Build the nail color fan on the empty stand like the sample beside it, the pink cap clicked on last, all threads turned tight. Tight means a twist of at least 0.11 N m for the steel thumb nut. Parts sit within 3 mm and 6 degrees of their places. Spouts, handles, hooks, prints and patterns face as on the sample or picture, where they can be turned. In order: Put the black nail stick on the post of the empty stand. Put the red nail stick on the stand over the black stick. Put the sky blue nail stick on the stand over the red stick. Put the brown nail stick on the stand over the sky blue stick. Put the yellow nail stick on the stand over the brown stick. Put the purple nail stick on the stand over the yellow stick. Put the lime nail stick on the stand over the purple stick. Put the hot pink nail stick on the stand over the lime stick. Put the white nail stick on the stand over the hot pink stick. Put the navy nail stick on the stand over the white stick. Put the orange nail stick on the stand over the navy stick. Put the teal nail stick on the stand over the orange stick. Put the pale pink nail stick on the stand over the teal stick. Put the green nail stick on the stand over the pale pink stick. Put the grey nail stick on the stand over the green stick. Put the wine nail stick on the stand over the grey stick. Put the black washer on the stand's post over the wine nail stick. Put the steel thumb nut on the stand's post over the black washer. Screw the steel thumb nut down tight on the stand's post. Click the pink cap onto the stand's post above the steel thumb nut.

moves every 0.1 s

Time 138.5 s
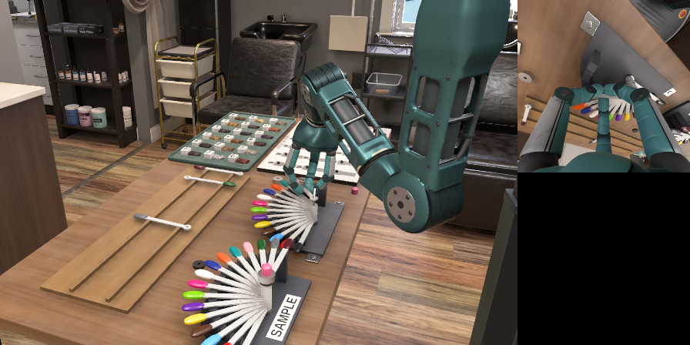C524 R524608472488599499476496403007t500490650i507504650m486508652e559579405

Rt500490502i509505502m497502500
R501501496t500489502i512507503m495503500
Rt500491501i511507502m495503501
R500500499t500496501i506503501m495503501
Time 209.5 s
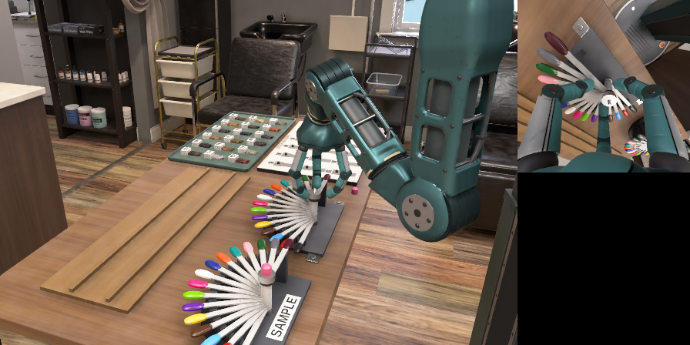C524 R528604465500600500498500400038t500474652i523513653m474515654e562579401

R482499497m507496498
R490499488m501499500
R492500485m499501500
R487500487i494497498
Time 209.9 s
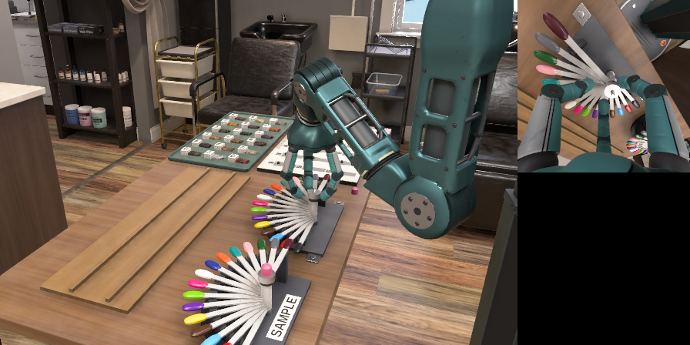C524 R523604462501600500498500400038t500474652i528516654m479512652e562579402

R490500486
R502500482i492495497
R512500486
R516500497i499500500
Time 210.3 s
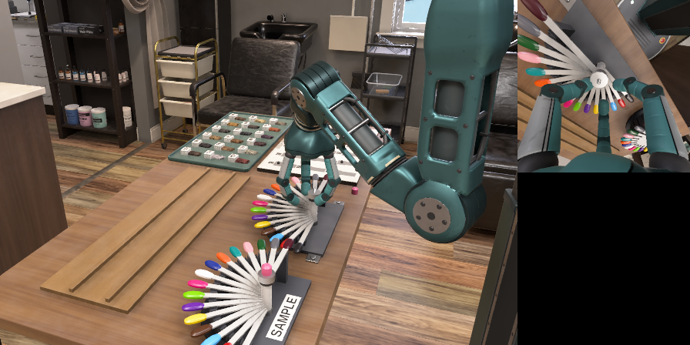C524 R522604456500600501499501400035t500472653i521512651m478513652e565578399

R517500500i502501501
R519500495t500504499
R513501498500499499500t500507498
R500501509501495500500t500509497
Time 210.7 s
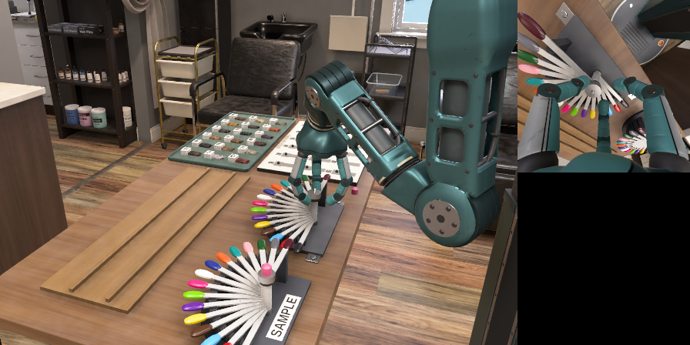C524 R528604457500600501499501400039t500467654i522513652m478513652e567578396

R493501513501491501500t500510497
R494500508502490501500t500507498
R498500503502493501500t500500501
Rt500497501
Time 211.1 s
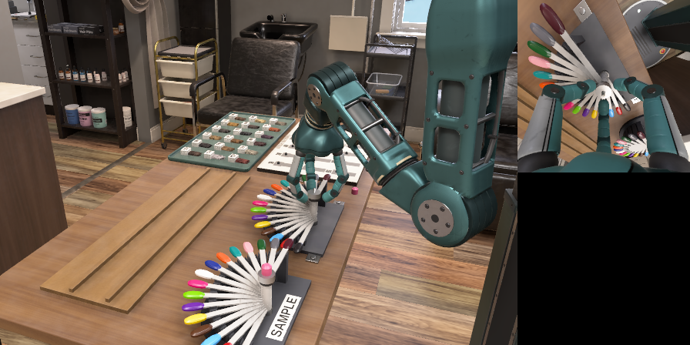C524 R526604460499600503511503401033t500477651i522513652m478513652e566578396

hold
hold
hold
Rt500504500i496498500m504498500
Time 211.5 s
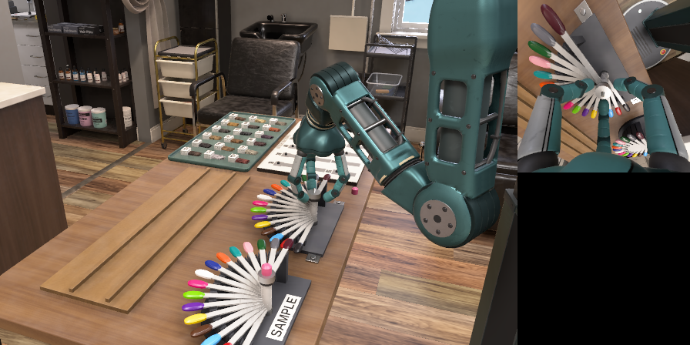C524 R526604460498600503512503401035t500474652i522513652m478513652e566578396

hold
Rt500504500i496498500
Rt500504500i496497500m504498500
Rt500504500i496498500m504498500
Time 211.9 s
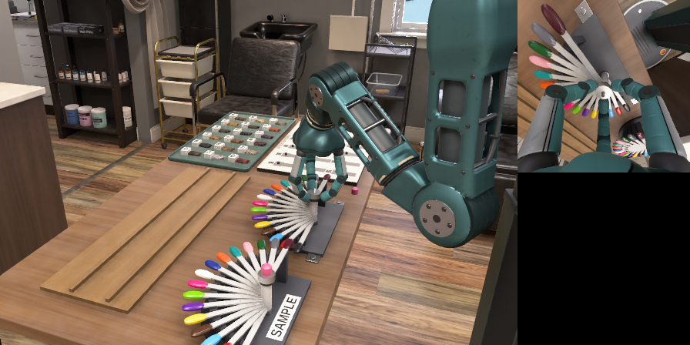C524 R526604460498600503512503401026t500479652i518510653m482511652e566578396

Rt500502500i496497500m504498500
Rt500499500i500500499m504498500
Rt500502499i497498498m501499499
Rt500511495i487493493m510494494
Rt500517492i480488489m517490489
Rt500515493m516490490
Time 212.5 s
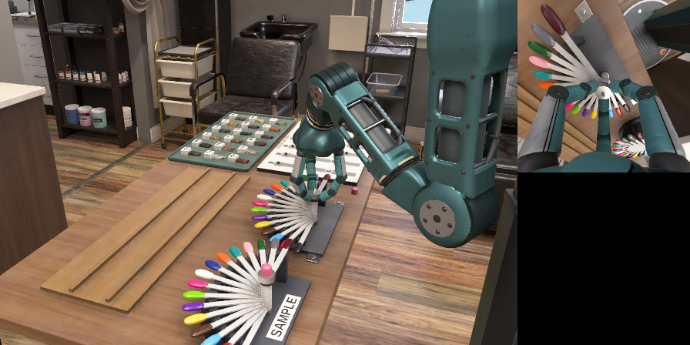C524 R526604460498600503512503401019t500481652i516509652m485509651e567578396

Ri482489490
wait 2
R500500500500507500500
R500500500500514500500
R499500500500517501500
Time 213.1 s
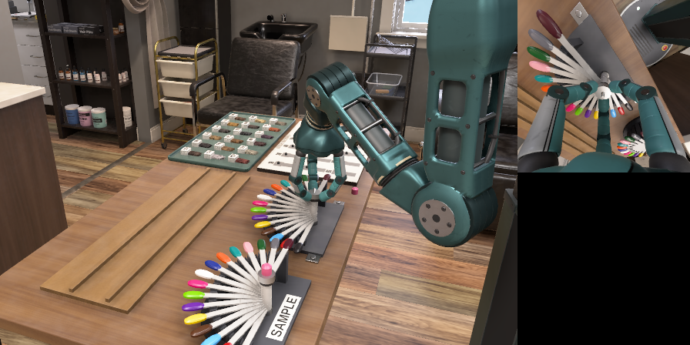C524 R526604460498600503502503400019t500481652i515509652m485509651e566578397

R500500500500518501500t500516492i480488488m518489489
R500500500499518500500t500518491i478487486m520488487
R500500501499518500500t500520490i477486485m522487486
R500499501499517501500
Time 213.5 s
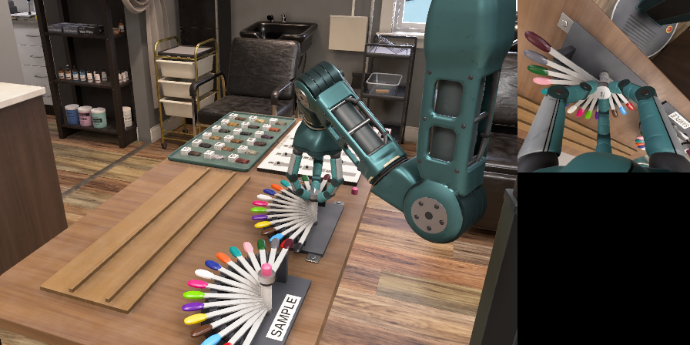C524 R526604460498600503477503403018t500481652i515508652m486508651e564578400

R500499501500518501500
R500500501500518500500m522487486
R500500501500518500500
R500499501499518500500
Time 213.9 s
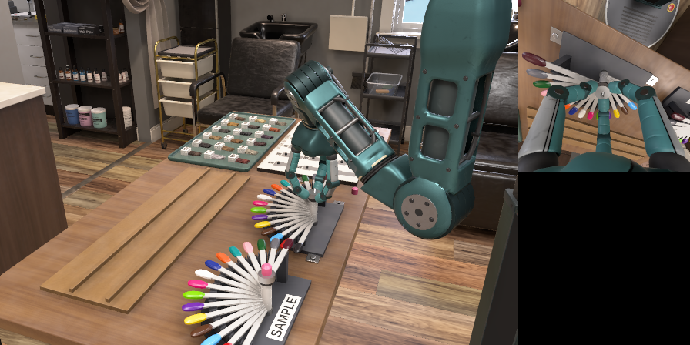C524 R526604460498600503453502412018t500481652i514508651m486508651e561579403

R501500501499517500500
R501500501500511500500t500521489i479486486m521487486
R501500501500505500500i478486486m521486486
R502500500i478486485m521486486
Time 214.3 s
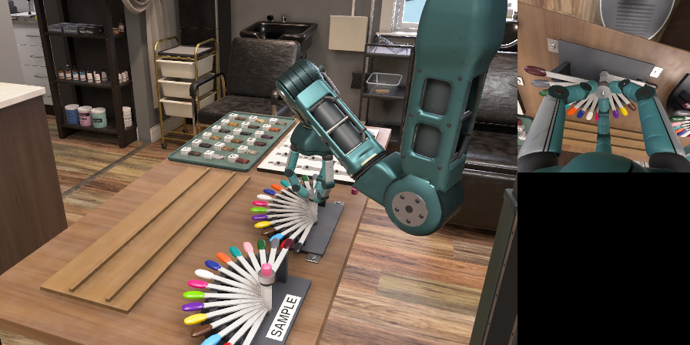C524 R526604460499600503440502420018t500481652i515509652m486508651e559579405

Rt500521489i478485485m521486486
Rt500516492i483489489m516489490
R501499500t500506498i494496497m506496497
Rt500499500i500500501m499500500
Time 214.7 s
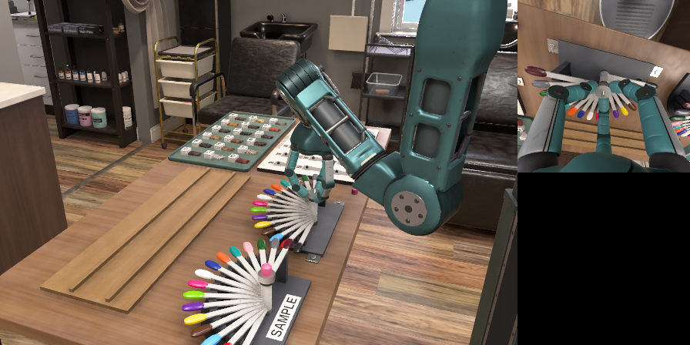C524 R526604460499600503440502420019t500481652i516509652m485508651e559579405

R502499499t500499500i501500500
R501499499t500498500m499501500
Rt500498499i501501499m499501499
R500500500t500496500i505503500m497502500
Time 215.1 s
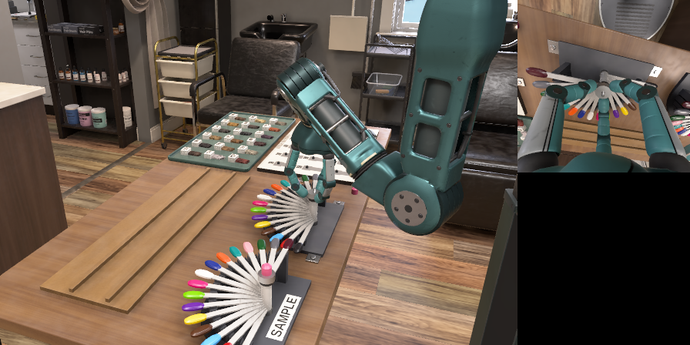C524 R526604460499600503440502420024t500478652i517510652m483510652e559579405

Rt500496500m496503500
R500499500t500499500i502501500m498501500
R500493500501500501500t500501500m499500500
R502486502502500502500
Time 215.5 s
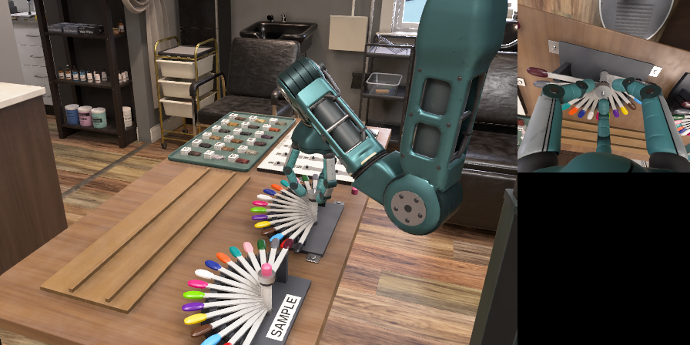C524 R526602460498600504439502420031t500476652i521512652m480512652e558579405

R509482512501499501500
R519483525499499499500
R530490540498498498500
R537500551497497498500
